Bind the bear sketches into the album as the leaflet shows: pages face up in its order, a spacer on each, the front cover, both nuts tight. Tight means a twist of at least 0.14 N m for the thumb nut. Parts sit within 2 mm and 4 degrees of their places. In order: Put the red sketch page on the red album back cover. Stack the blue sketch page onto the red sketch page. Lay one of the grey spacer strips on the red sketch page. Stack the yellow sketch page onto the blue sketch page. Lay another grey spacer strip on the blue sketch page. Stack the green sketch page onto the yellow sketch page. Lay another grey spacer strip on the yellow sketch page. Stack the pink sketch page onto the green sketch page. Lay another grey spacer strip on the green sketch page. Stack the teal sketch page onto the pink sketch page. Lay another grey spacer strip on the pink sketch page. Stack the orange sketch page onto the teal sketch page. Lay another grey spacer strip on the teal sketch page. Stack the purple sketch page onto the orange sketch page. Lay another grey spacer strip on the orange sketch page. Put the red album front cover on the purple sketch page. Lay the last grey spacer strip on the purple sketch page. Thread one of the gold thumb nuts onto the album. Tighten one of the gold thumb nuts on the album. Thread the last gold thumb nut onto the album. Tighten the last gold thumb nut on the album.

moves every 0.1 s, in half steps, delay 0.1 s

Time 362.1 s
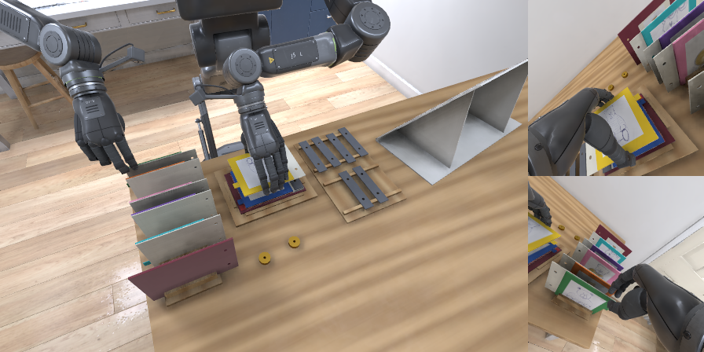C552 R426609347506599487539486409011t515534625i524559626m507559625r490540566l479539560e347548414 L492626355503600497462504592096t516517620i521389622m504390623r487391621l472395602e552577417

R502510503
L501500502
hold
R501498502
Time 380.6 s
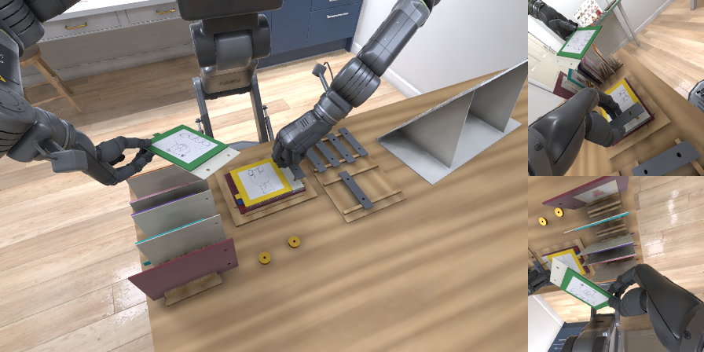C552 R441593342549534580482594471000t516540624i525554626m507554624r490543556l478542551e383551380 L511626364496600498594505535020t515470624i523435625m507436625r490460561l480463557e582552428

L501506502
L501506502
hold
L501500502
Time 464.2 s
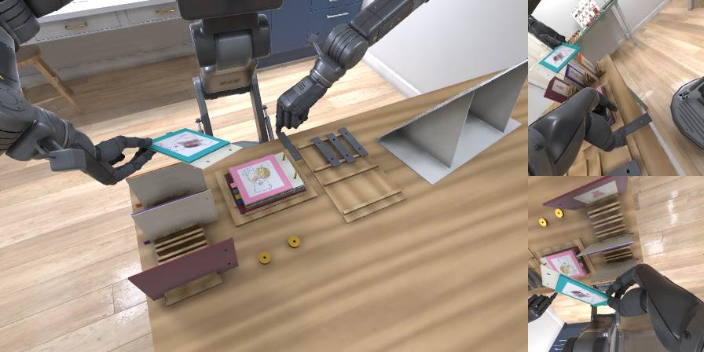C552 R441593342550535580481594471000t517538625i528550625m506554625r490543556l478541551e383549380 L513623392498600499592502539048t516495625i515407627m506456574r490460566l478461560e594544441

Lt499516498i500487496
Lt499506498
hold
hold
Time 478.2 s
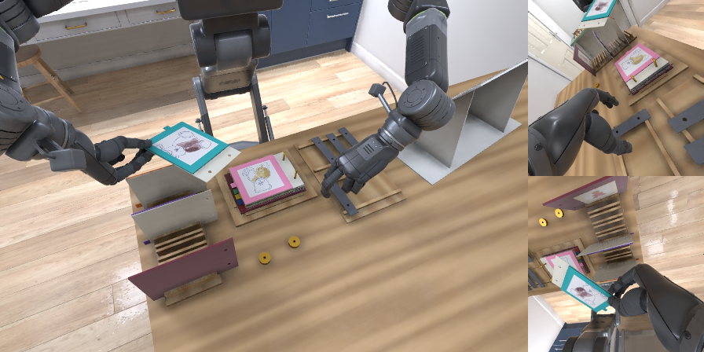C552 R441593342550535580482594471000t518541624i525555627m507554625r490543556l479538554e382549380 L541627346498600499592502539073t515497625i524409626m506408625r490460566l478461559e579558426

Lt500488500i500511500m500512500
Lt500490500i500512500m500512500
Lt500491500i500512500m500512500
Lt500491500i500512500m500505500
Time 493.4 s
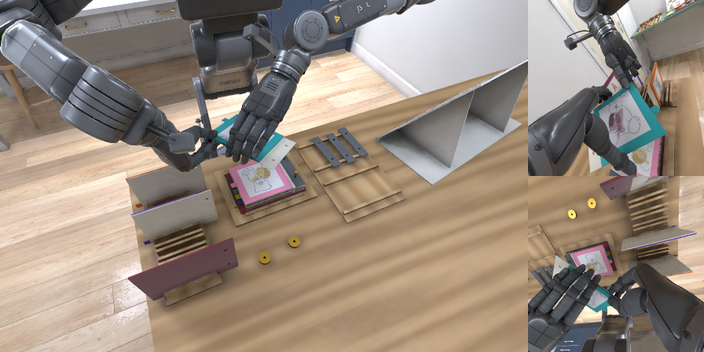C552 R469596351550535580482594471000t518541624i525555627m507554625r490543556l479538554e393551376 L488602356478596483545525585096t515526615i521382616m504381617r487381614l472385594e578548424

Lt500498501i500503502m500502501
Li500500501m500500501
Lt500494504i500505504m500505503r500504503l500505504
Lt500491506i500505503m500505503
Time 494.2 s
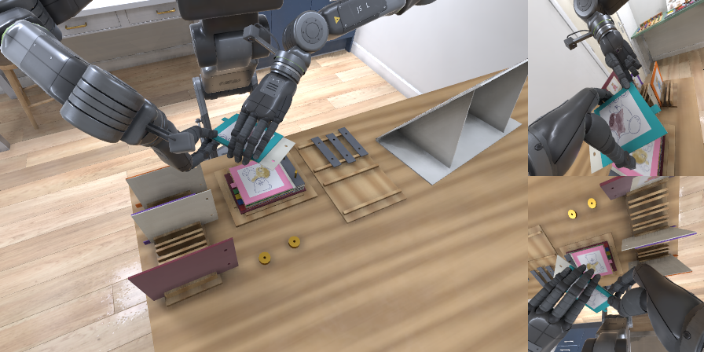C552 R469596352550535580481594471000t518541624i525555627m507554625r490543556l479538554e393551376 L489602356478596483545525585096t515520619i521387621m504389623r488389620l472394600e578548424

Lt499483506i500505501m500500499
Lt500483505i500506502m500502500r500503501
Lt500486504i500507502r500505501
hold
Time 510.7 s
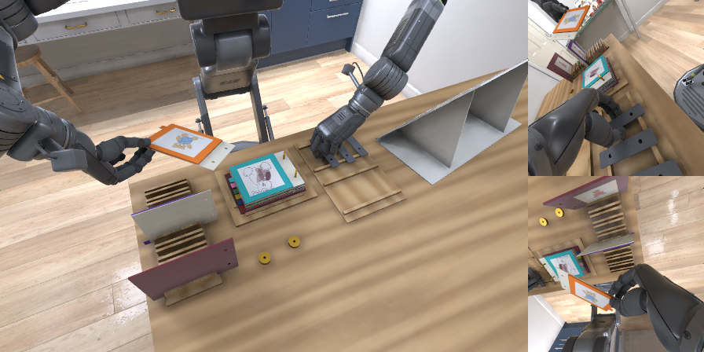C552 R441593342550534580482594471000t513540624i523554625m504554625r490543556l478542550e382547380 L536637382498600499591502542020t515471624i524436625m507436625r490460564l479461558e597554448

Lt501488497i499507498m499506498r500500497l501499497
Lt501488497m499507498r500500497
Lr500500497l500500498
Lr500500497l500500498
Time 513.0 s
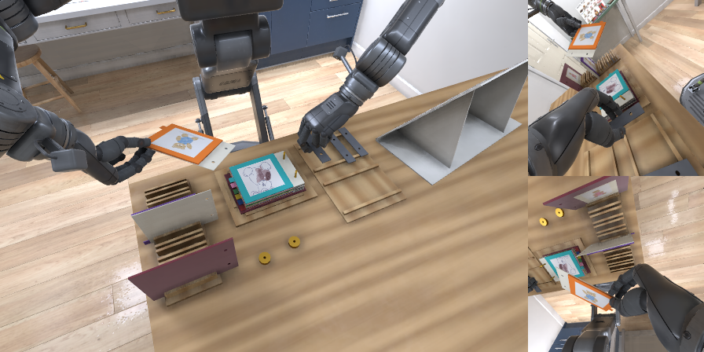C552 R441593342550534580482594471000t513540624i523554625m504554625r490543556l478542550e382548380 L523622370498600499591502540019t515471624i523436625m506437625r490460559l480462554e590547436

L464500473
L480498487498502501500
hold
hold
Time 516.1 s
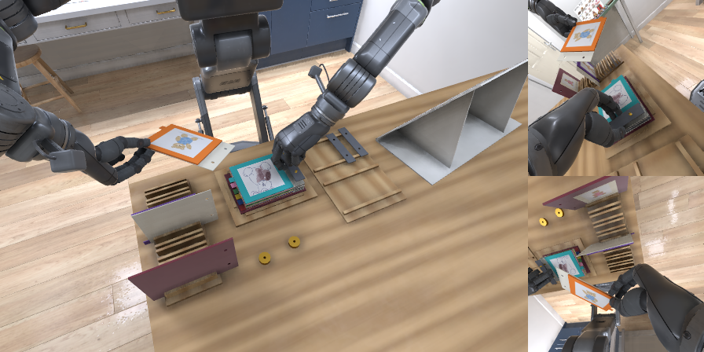C552 R441593342550534580482594471000t513540624i523554625m504554625r490543556l478542550e382548380 L511627364498600498592503538019t515471624i523436625m506437625r490460559l480462554e581551427

L504498502
hold
L501500502
hold
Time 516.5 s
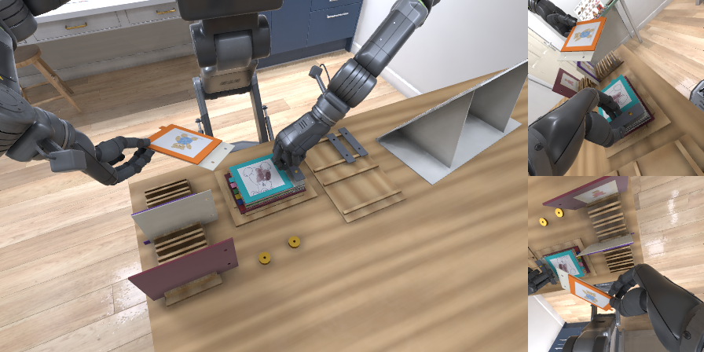C552 R441593342550534580482594471000t513540624i523554625m504554625r490543556l478542550e382548380 L511627364498600498592503538019t515471624i523436625m506437625r490460559l480462554e581551427

hold
hold
hold
hold
L499498503
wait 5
L501502502
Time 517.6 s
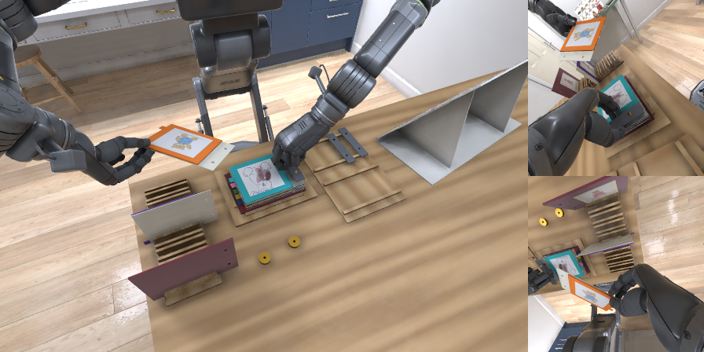C552 R441593342550534580482594471000t513540624i523554625m504554625r490543556l478542550e382548380 L511627364498600498592503538019t515471624i523436625m506437625r490460559l480462554e581551427

L501506502
hold
hold
hold
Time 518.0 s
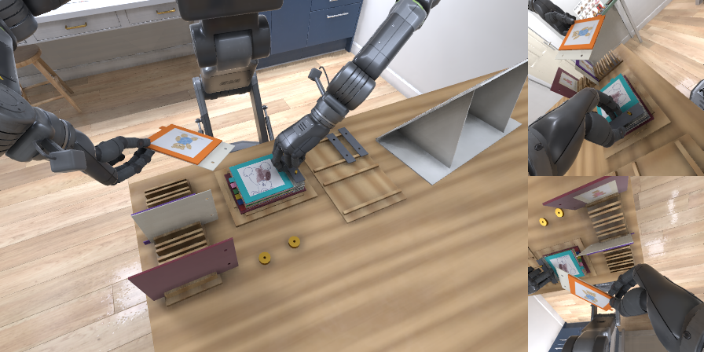C552 R441593342550534580482594471000t513540624i523554625m504554625r490543556l478542550e382548380 L511628363498600498592503538019t515471624i523436625m506437625r490460559l480462554e581552427

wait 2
Lt501494499i500503499m500503499l499500500
Lt499500500i500501500m500501500l500500501
Lt500501500i500499500m500499500l501500500
Lt500501500i500498500m500498500l501500500
Lt500501500i500497500m500497500
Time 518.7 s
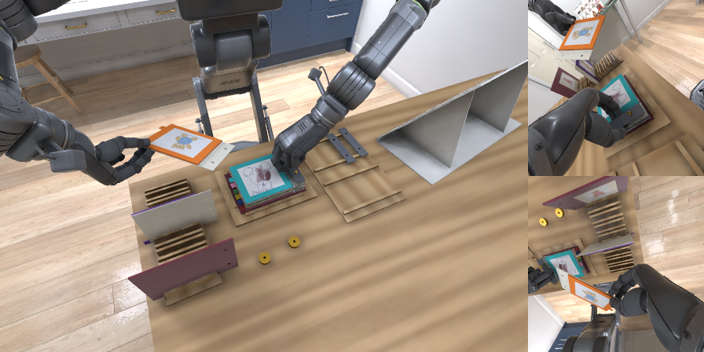C552 R441593342550534580482594471000t513540624i523554625m504554625r490543556l478542550e382548380 L511628363498600498592503538023t515473625i524435625m506436626r490460559l479462555e581552427

L502492503t500502500i500497500m500497500
L500466504498498501500t500508500i500492500m500491500r500500502l500500501
R505498504 L498436504497494502500t500509500i500490500m500490500r500500504l500500502e510458505
R524498511 L493408504492478510500t500507500r500501503l500499504e523432518
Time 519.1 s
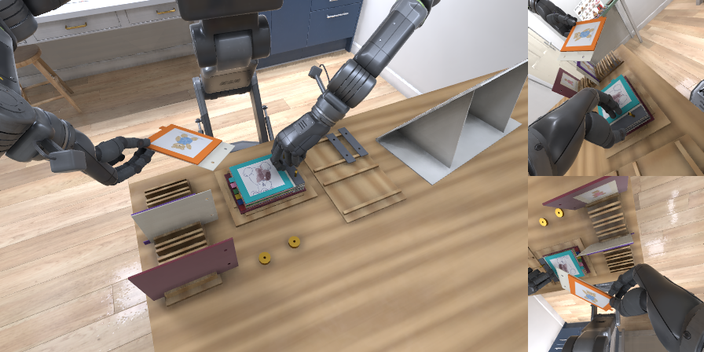C552 R441593342550534580482594471000t513540624i523554625m504554625r490543556l478542550e382547380 L511624364497600497592504539034t515478625i524429625m506428626r490460560l479462555e583547428

R545500519 L488392507489464516500r500500502
R553502521e511504498 L485404510489462516500r500500502e514408522
R550500520e516500492 L484420505490468514500e496402509
R547502518e517500494 L483436506494472513500r500500502l500500501e495434510
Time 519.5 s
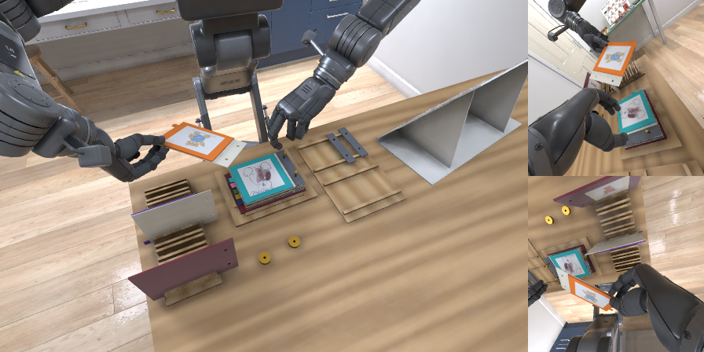C552 R450593345550534580482594471000t513540624i523554625m504554625r490543556l478542550e385548379 L508604364489599487579516558045t515483625i524423625m506423626r491461564l479461559e586528432

R549502519 L474442504494472513500e511494514
R555504520 L457456496492470514500
R561502523 L444464486491468515500r499499501e499588484
R558502521 L440470479490470514500
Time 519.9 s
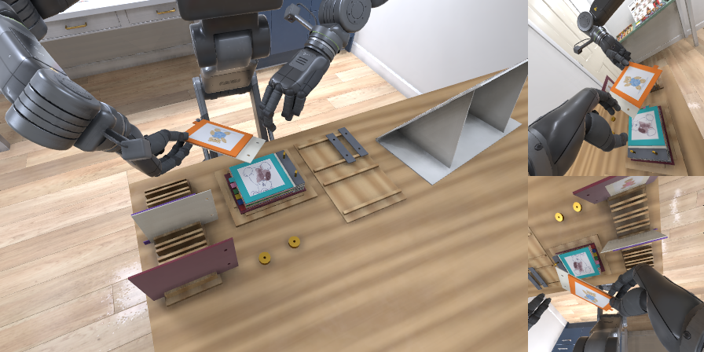C552 R461595349549534580482594471000t513540624i523554625m504554625r490543556l478542550e390549377 L500593363483596479564526572045t515483625i524423625m506423626r491461565l479461559e587534432

R548502517 L445484480492474510500
R531500511 L459494488494484506500
L481496496
L496496500498498501500
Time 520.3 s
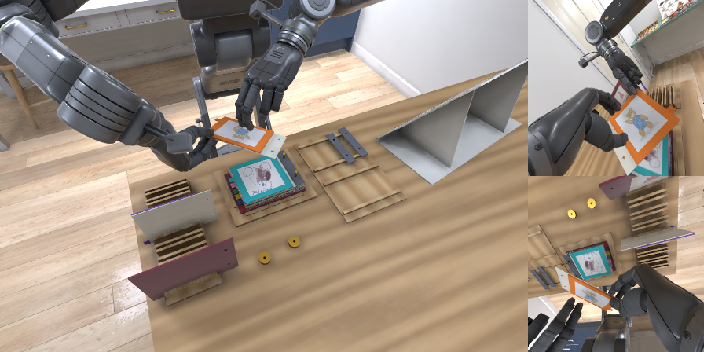C552 R469595351549534580482594471000t513540624i523554625m504554625r490543556l478542550e393549376 L490590359481594472550533580045t515483625i524423625m506423626r490460566l479461559e582543427

R500496504
L502500503
R501498502
hold
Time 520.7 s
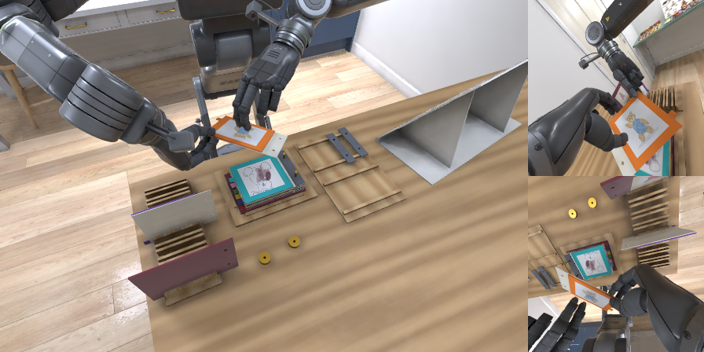C552 R469595352550534580482594471000t513540624i523554625m504554625r490543556l478542550e393549376 L490590359481594472550534580045t515483625i524423625m506423626r490460566l479461559e582544427

Li500499500
Lt500508501i500490500m500496500r500500502
Lt500526499i499472496m500480498r499497518l501501508
Lt500541491i498462490m499467494r497471544l499491532
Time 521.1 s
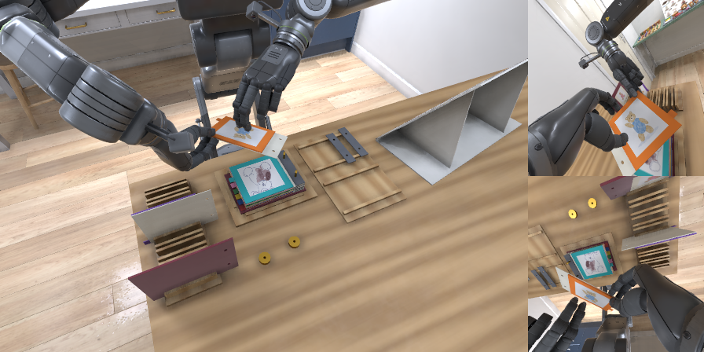C552 R469595351550534580482594471000t513540624i523554625m504554625r490543556l478542550e393549376 L490590359481594472550534580055t515488625i524416625m506420626r490460568l479462560e582544427

Lt499540483i498461482m498461487r497429541l494454544
Lt500527483i498475486m498468486r499421518l489419517
Ll493430492
Lm500491494
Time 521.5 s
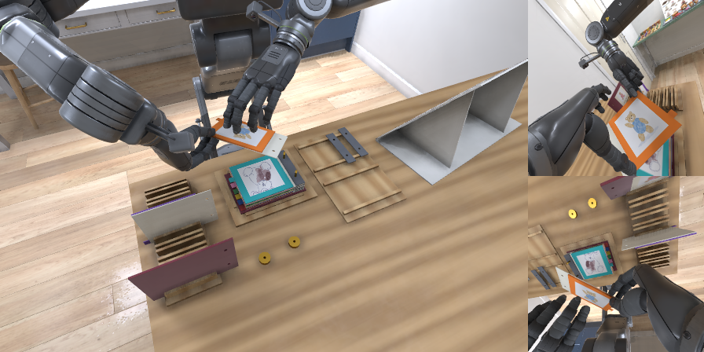C552 R469595352550534580482594471000t513540624i523554625m504554625r490543556l478542550e393549376 L490590359481594472550534580096t514533610i521372609m504375612r487385613l470397601e582544427

Li500499499r500489494l501490490
L500498504499498503500t500497503i500504503m500504503r500499501l502502502
L498500508500492504500t500491508i500510508m500511509r500502503l501501502
L497506511501486506500i500501501m500501500
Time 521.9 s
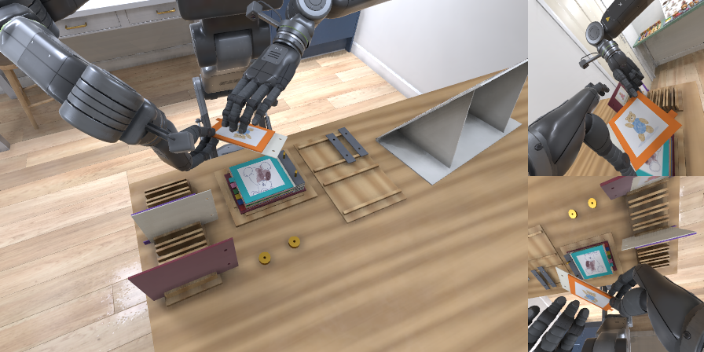C552 R469595351550534580482594471000t513540624i523554625m504554625r490543556l478542550e393549376 L490590359480594472548534581096t515534609i521373609m504373611r488374608l471380589e582545427

L493510516502480511500t500496503i500503502m500500499r500505504l501503503
L493512516501474513500i500505504m500505504l501504504
L491520513500476512500t500499500i500505504m500504504r500504503
L490530504501482509500t500498501i500504503m500504504
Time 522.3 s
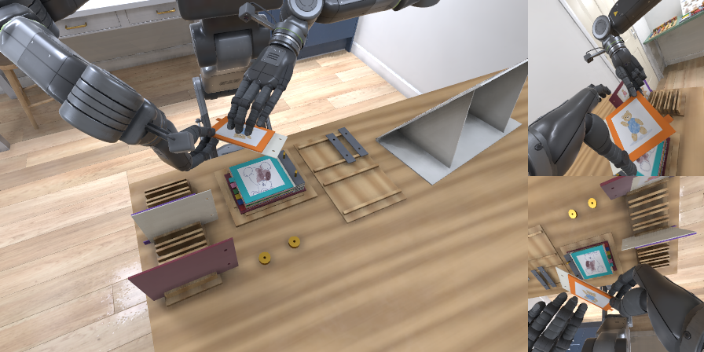C552 R469595352550534580482594471000t513540624i523554625m504554625r490543556l478542550e393549376 L489593362478593470532536587096t515528614i521379615m504378615r488379613l472384593e581554427

L491536496m500502502e484532493
L490536492t500499501e486522492
L492532491t500498501e487520494
L495526492t500499500i500503501m500502500e489518497
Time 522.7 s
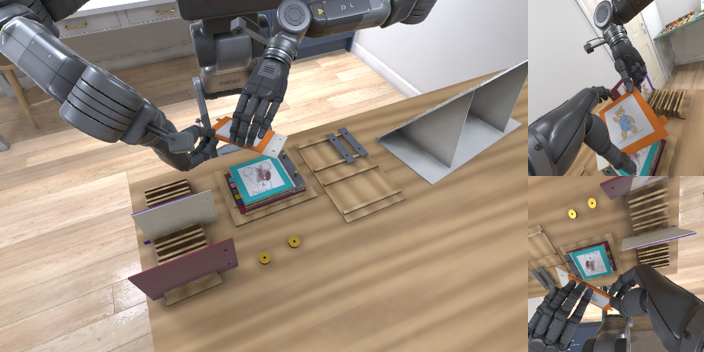C552 R469595351550534580482594471000t513540624i523554625m504554625r490543556l478542550e393550376 L486601361477592469526537589096t515525615i521382616m504381618r488381614l472384594e578560426

L496514498t500495502i500505502m500503500e494510499
Lt500500501i500499500m499500500
Lt500501500i500498499m500499500
hold
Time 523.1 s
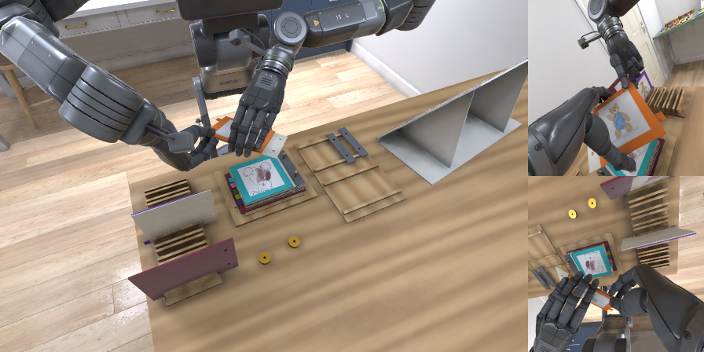C552 R469595352550534580482594471000t513540624i523554625m504554625r490543556l478542550e393549376 L486604360477592469526537589096t515523617i521383617m504382618r488381614l472384594e577562426

hold
Li500499499l500501501
Lt500495503i500504503m500505503r500506504l500505504
Li500509506r500510506
Lm500504503r500505503l500505504
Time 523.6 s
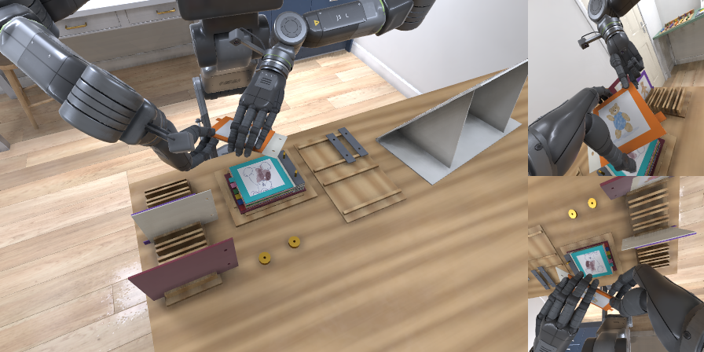C552 R469595351550534580482594471000t513540624i523554625m504554625r490543556l478542550e393549376 L486603360477592469526537589096t515521618i521386619m504386620r488386618l472389597e577562426

Li500505503m500504503r500504503l500505503
Lt500503498i500498499m500504503
Lt500499500i500502501m500500499r500504502l500504503
Lt500495502i500505502m500499499
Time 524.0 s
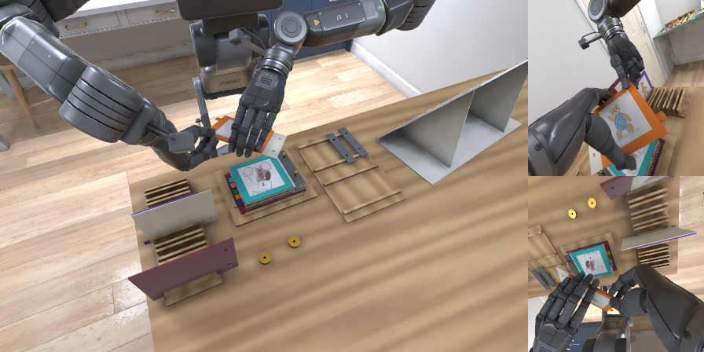C552 R469595352550534580482594471000t513540624i523554625m504554625r490543556l478542550e393549376 L486603360477592469526537589096t515521618i521388621m504390623r488391621l472394601e577562426

Lt500491503i500508503m500500499
hold
L501498502t500493502i500509503m500504501r500502501l500502501
Li500510504
L502498503r500503501
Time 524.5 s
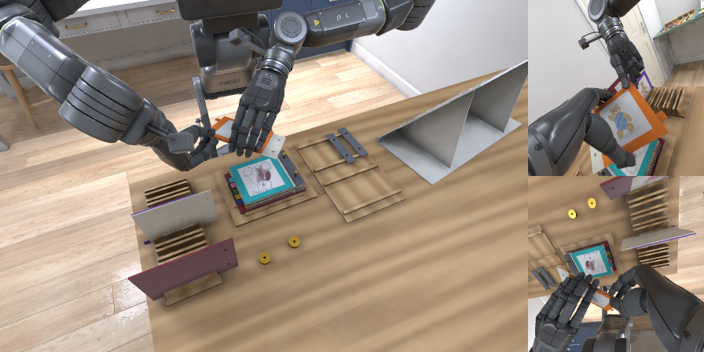C552 R469595351550534580482594471000t513540624i523554625m504554624r490543556l478542550e393549376 L486603360477592469526537589096t515517620i521389621m504391623r488391621l472397603e577562426

Lr500504501
hold
hold
Lt498494502m500494499
Lt498495501i500506502
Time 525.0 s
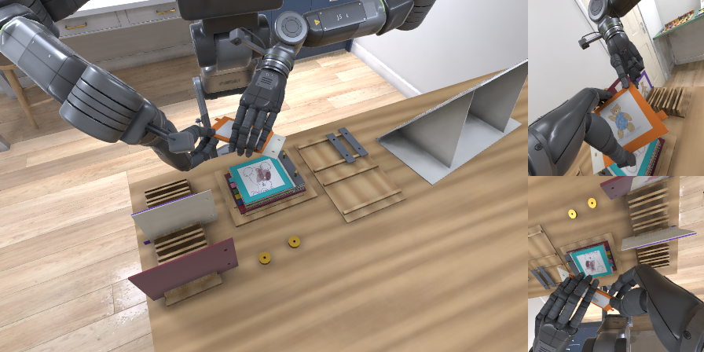C552 R469595351550534580482594471000t513540624i523554625m504554624r490543556l478542550e393549376 L486603360477592469526537589096t516517620i521388621m504392623r488392621l472397603e577562426

Lm500494499r500503501
Lt499495501m500495498
Lm500496499
hold
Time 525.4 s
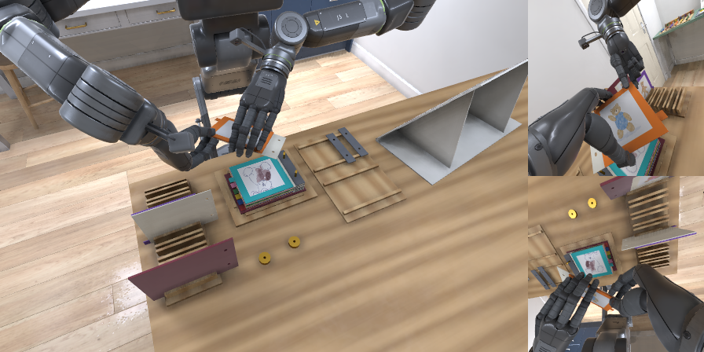C552 R469595351550534580482594471000t513540624i523554625m504554624r490543556l478542550e393549376 L486603360477592469526537589096t516516620i521388621m504383621r488392621l472397603e577562426

Li500505502
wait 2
Rt501512496i499493497m501494497
Rt501500500i500499500m500499500
Rt500499500i500501500m500501500
R499496498t500499500i500502500m499502500
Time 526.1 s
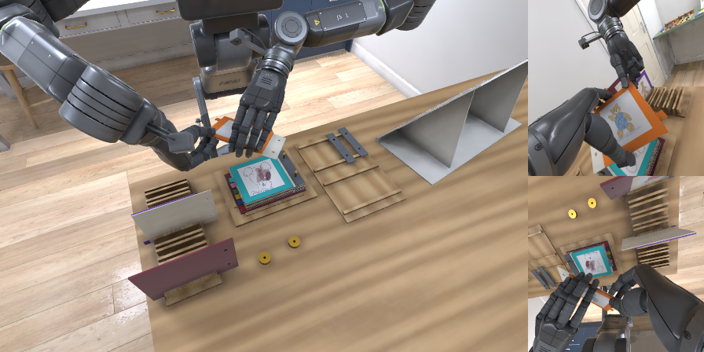C552 R469595351550534580482594471002t514538625i523555625m504554625r490543556l478542550e393549376 L486603360477592469526537589096t516516620i521388621m504382621r488392621l472397603e577562426

R485488479496498500500t499499500i500502500m499502500
R471480457488494500500t500498500i500502500m500502500
R464480450475486501500m500502500 L503502501502494499500
R464486457460476504500t501498500m501501500r500498504l500498504 L506508499506488499500
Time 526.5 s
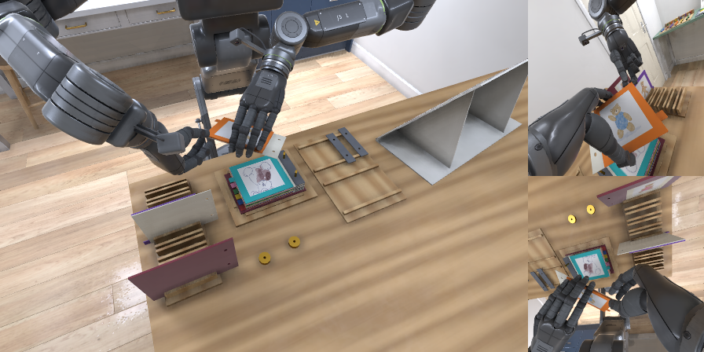C552 R465593345547539579483592465006t513536625i523558625m503557625r490543556l478542550e394547375 L486604360477592469526537589096t516516620i521388621m504382621r488392621l472397603e577562426

R467490466450472503500m502501500l501497504 L509514499510484496500
R470494471446472503500i500501500m502501500r500498506l500499504 L511518498511480495500
R471494473447472505500t501499499l500500502 L512522497516474495500
R470494474448470504500i501501500m501501500r500500504l500500502 L516524495518470496500
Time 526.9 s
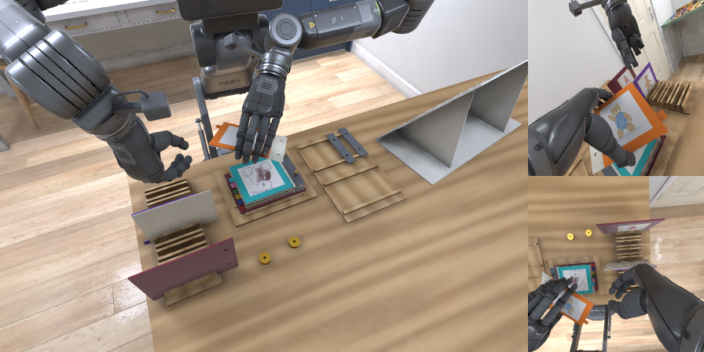C552 R457593337530567567491572432009t514535625i523559625m505558625r490541561l478540555e387542378 L488608359483595473514529595096t516516620i521388621m504382621r488392621l472397603e573564424

R470496474450470503500t501499500r500500502 L515528493518470496500e470502479
R471496476448472504500r500500502l501500502 L516530492519468493500
R471496476448472504500r500500502 L517528494519468493500
R470496479448472504500l500500502e451496528 L516528495517468494500
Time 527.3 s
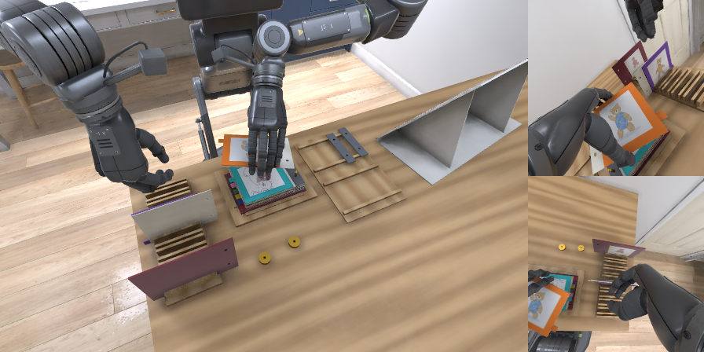C552 R450593330515589542507541409011t515534624i524559625m506559625r490541565l478540557e377541383 L492614357492599485492515599096t516516620i521388621m504382621r488392621l472397603e567565419

R470498479448470504500e451498531 L516526495517470494500
R469500477448470504500l500500501 L516524495516474495500
R469510477450472503500 L514520496514478496500
R471520480453474501500 L510516496511482495500
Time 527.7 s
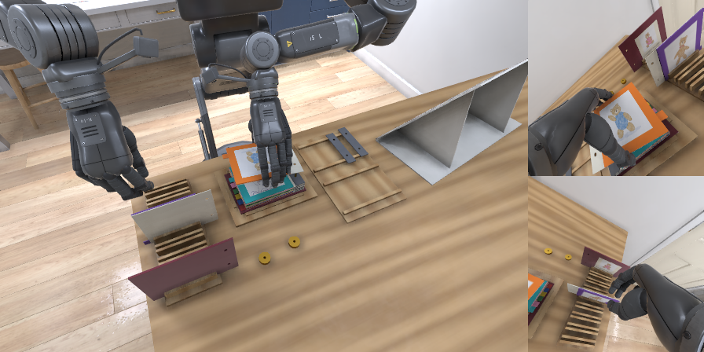C552 R442594323506599508527506404011t515534624i524559625m506559625r490541566l478540559e367542390 L495620356498600496472503596096t516516620i521388621m504382621r488392621l472397603e560567417

R480536487468482501500l501499501 L508510497508486497500
R490546495479490501500 L506506499504490500500
R497532499491494501500 L506502501502496499500
R501510502
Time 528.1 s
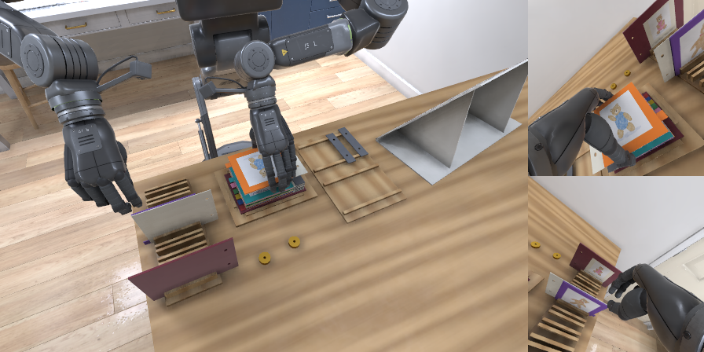C552 R438602319505599488538486409011t515534624i524559625m506559625r490541566l479539560e363546393 L496623356500600502463498593096t516516620i521388621m504382621r488392621l472397603e558568416

hold
hold
R498512504 L497508507499500503500
R497526502 L496520509499502506500
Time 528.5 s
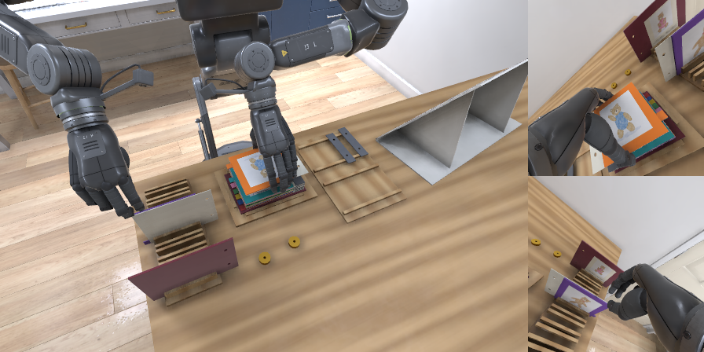C552 R438603319505599487539486409011t515534624i524559625m506559625r490541566l479539560e363547394 L496623356500600501464499593096t516516620i521388621m504382621r488392621l472397603e558568416

R497530502 L498520508498502504500e503508505
R501524502 L502510503
R502522503 L502508503
R502520503 L502510503
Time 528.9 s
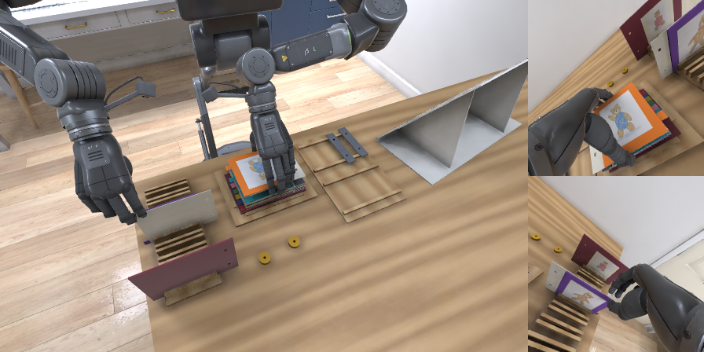C552 R438609319505599487539486409011t515534624i524559625m506559625r490541566l479539560e363549393 L496627357498600500465499594096t516516620i521388621m504382621r488392621l472397603e559570417

R502510503
hold
R499498503
hold
L501498502
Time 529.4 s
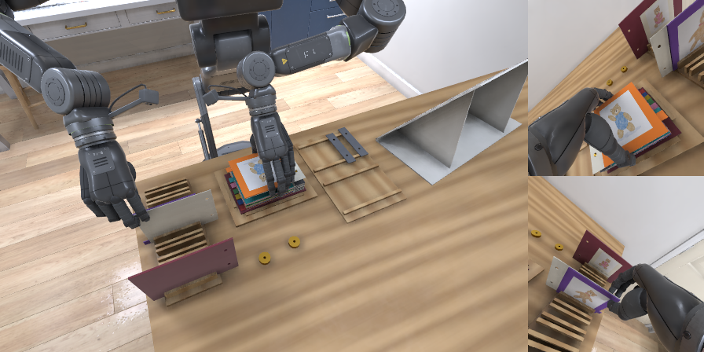C552 R438612319505599487539486409011t515534624i524559625m506559625r490541566l479539560e363550393 L496628357498600500464499593096t516516620i521388621m504382621r488392621l472397603e558570417

L501500502
L501504502
L502506503
L502504503
L501502502
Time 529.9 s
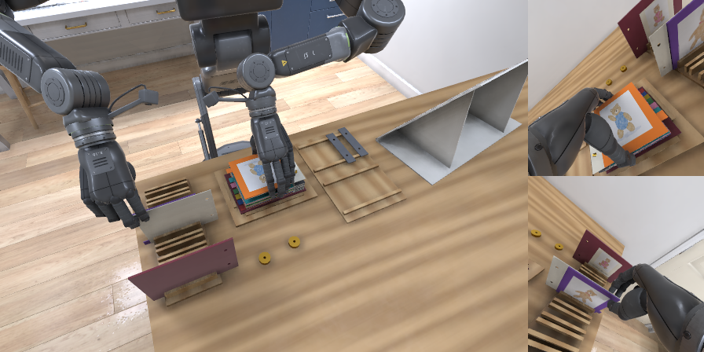C552 R438612319505599487539486409011t515534624i524559625m506559625r490541566l479539560e363550393 L496629357498600501464499593096t516516620i521388621m504382621r488392621l472397603e558571417

hold
hold
hold
Rt500505500i500496500m500496500
hold
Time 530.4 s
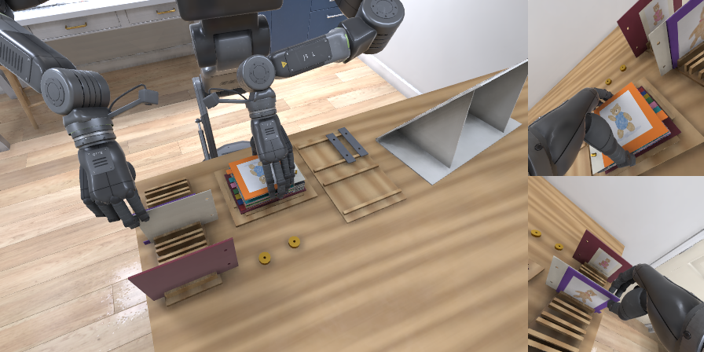C552 R438612319505599487539486409009t515535624i524558625m506558625r490541566l479539560e363550393 L496630357498600500464499593096t516516620i521388621m504382621r488392621l472397603e558571417

Rt500505500i500495500m500496500
Rt500505500i500495500m500496500
Rt500501500i499498500m501500500
Rt501510496i498496498m500497498r500500499l500501499
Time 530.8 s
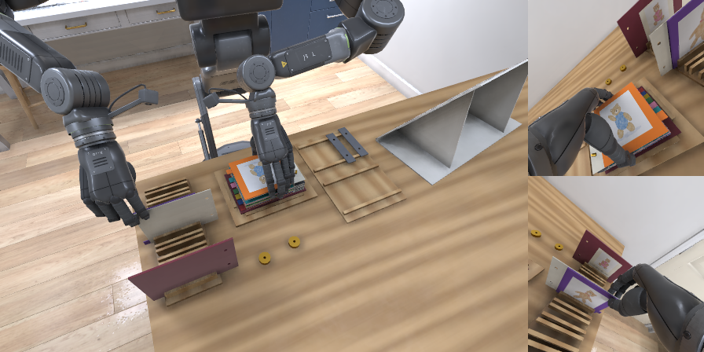C552 R438612319505599487539486409003t515538625i524555626m507555625r490541566l479539560e363550393 L496630357498600500464499593096t516516620i521388621m504382621r488392621l472397603e558571417

Rt502520491i498492496m499492495r500500497l500500497
Rt503526488i497489495m499489494l501500497
Rt503524489r500500497l501500497
Ri497488495r500500497l501501497
Rt503523490
